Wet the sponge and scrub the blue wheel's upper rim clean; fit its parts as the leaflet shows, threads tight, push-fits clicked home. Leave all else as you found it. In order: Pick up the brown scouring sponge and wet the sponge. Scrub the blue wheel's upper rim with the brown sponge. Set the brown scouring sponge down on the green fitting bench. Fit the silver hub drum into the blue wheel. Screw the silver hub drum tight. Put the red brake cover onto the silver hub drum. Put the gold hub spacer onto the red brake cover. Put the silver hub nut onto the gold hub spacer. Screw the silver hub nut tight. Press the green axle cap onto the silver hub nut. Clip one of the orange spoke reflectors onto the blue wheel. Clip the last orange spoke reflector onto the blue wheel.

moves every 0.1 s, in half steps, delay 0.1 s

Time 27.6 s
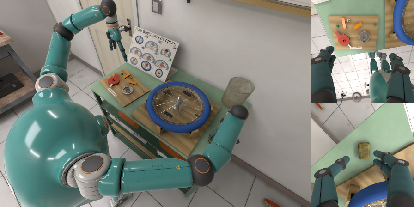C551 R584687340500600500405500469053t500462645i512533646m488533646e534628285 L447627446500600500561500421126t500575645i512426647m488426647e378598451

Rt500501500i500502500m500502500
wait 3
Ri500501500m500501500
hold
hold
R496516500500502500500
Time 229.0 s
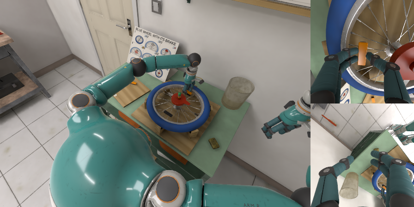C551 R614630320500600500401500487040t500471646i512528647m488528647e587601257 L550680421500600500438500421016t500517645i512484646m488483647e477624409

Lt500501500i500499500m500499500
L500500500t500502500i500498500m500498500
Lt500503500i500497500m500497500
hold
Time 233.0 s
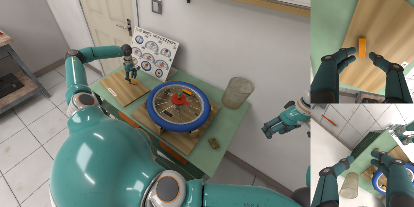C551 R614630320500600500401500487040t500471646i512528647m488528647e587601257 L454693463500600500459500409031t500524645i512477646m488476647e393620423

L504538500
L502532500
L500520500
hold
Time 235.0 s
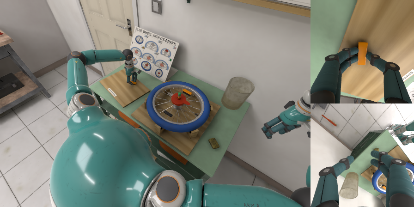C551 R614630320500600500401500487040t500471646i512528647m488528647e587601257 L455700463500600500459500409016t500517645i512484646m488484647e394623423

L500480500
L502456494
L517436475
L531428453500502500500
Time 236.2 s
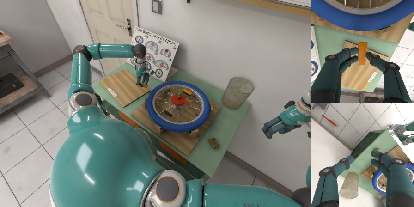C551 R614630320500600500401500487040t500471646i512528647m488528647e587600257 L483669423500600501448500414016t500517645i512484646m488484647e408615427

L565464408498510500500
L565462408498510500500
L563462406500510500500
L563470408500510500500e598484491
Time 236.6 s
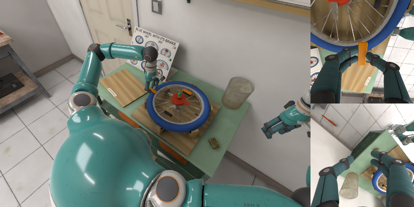C551 R614630320500600500401500487040t500471646i512528647m488528647e587601257 L497660403500600501442500419016t500517645i512484646m488484647e428614428

L559506418498510500500e586496489
L548542433498508500500
L527554461500506500500
L508548486500504498500
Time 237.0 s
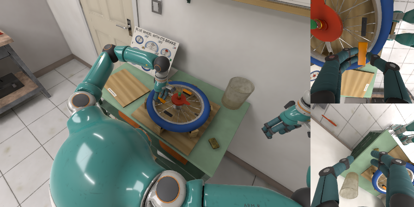C551 R614630320500600500401500487040t500471646i512528647m488528647e587601257 L508666388499600500437500422016t500517645i512484646m488484647e444616426

L500528498
hold
hold
hold
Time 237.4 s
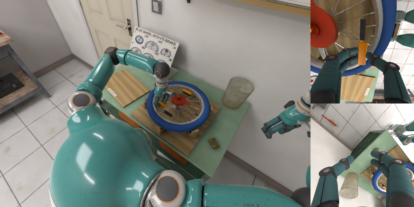C551 R614630320500600500401500487040t500471646i512528647m488528647e587601257 L508670388500600500436500423016t500517645i512484646m488484647e444618426

hold
hold
hold
L514506490
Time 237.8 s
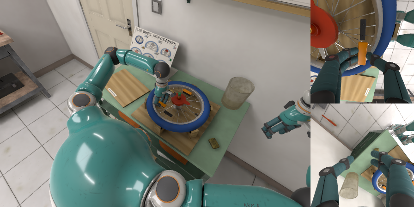C551 R614630320500600500401500487040t500471646i512528647m488528647e587601257 L508670388500600500436500423016t500517645i512484646m488484647e443618426

L529512479500498500500
L537516469
L539518467500498500500
L533526475
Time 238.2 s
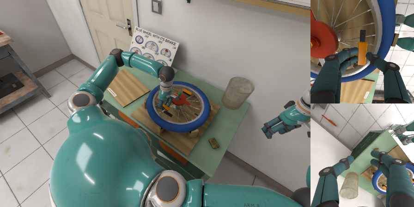C551 R614630320500600500401500487040t500471646i512528647m488528647e587601257 L515673382500600500437500422016t500517645i512484646m488484647e453620423

L520528485
L508518494
hold
hold
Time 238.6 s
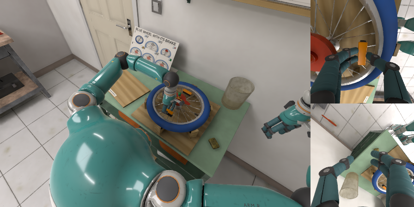C551 R614630320500600500401500487040t500471646i512528647m488528647e587601257 L518677380500600500438500422016t500517645i512484646m488484647e456622422

hold
L500502498
L500506498
L500508500
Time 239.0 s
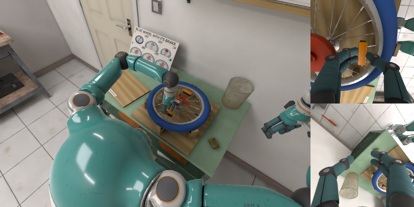C551 R614630320500600500401500487040t500471646i512528647m488528647e587601257 L518678380500600500438500422016t500517645i512484646m488484647e456623422

L500508500
L500508500
L500508500
L500508500
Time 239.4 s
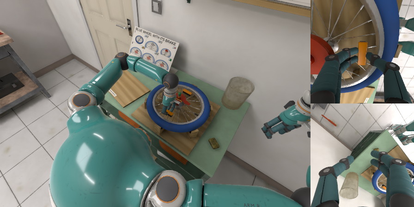C551 R614630320500600500401500487040t500471646i512528647m488528647e587601257 L518680380500600500438500422016t500517645i512484646m488484647e456624422

L500508500
L500508500
L500498500
hold
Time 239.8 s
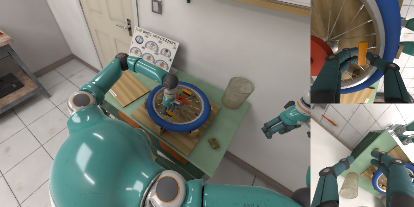C551 R614630320500600500401500487040t500471646i512528647m488528647e587601257 L518680380500600500438500422016t500517645i512484646m488484646e456624422

hold
hold
hold
hold
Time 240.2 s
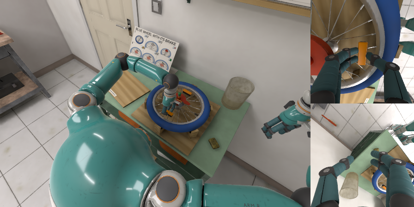C551 R614630320500600500401500487040t500471646i512528647m488528647e587601257 L518680380500600500438500422016t500517645i512484646m488484646e456624422

Lt500493497i500506498m500505498
Lt500499500i500501500m500501500
Lt500501500i500499500m500499500
Lt500502500i500497500m500498500
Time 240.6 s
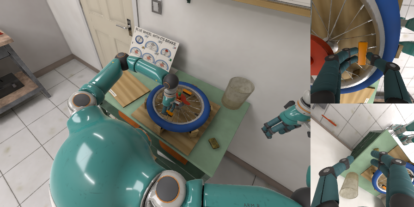C551 R614630320500600500401500487040t500471646i512528647m488528647e587601257 L518680380500600500438500422018t500518646i512483647m488482647e456624422

Lt500503500i500497500m500497500
hold
Lt500502500
Li500499500
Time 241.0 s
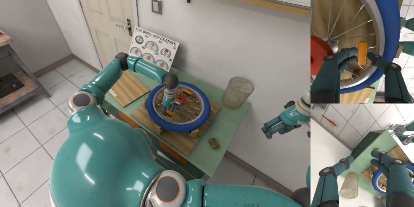C551 R614630320500600500401500487040t500471646i512528647m488528647e587601257 L518680380500600500438500422024t500521646i512480647m488480647e456624422

hold
Lt500501500
hold
hold
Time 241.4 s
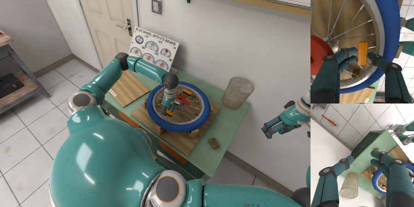C551 R614630320500600500401500487040t500471646i512528647m488528647e587601257 L518680380500600500438500422025t500522646i512479647m488480647e456624422

L500480500
L500456500t500503500i500496500m500496500
L500426500t500512500i500488500m500488500
L498404498t500520500i500480500m500480500
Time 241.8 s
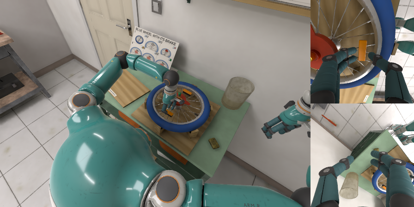C551 R614630320500600500401500487040t500471646i512528647m488528647e587601257 L518670380500600500438500422034t500526646i512475647m488475647e456619422

L498390498t500518500i500482500m500482500
L498386498e502432486
L496388496e499416480
L496396496e491412478
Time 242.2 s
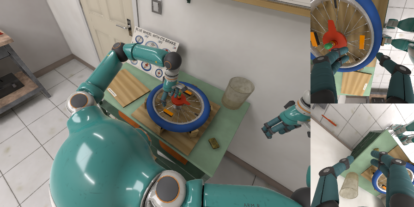C551 R614630320500600500401500487040t500471646i512528647m488528647e587600257 L517645379500600500438500422068t500544646i512458647m488458647e456603419

L498422496e491426478
L500448498e494454484
L500474500
L500492500
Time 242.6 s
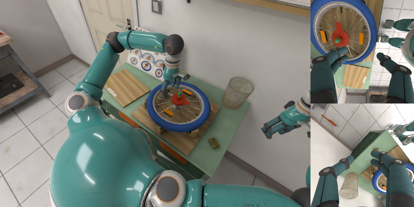C551 R614630320500600500401500487040t500471646i512528647m488528647e587601257 L517633379500600500438500422069t500544646i512458647m488458647e454593416

hold
hold
hold
L500500500
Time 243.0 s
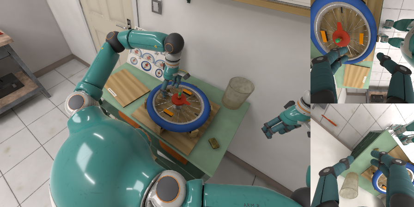C551 R614630320500600500401500487040t500471646i512528647m488528647e587601257 L517633379500600500438500422069t500544646i512458647m488458647e454593416

hold
hold
hold
hold
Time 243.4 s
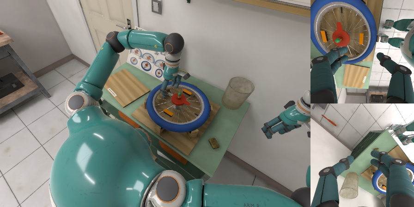C551 R614630320500600500401500487040t500471646i512528647m488528647e587601257 L517633379500600500438500422069t500544646i512458647m488458647e454593416

hold
hold
hold
hold
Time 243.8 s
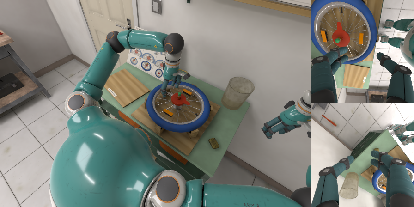C551 R614630320500600500401500487040t500471646i512528647m488528647e587601257 L517633379500600500438500422069t500544646i512458647m488458647e454593416

hold
hold
hold
hold
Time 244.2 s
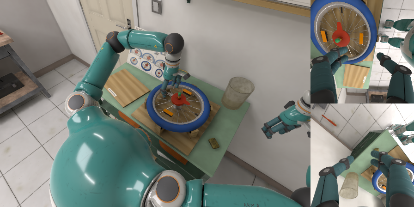C551 R614630320500600500401500487040t500471646i512528647m488528647e587601257 L517633379500600500438500422069t500544646i512458647m488458647e454593416

done
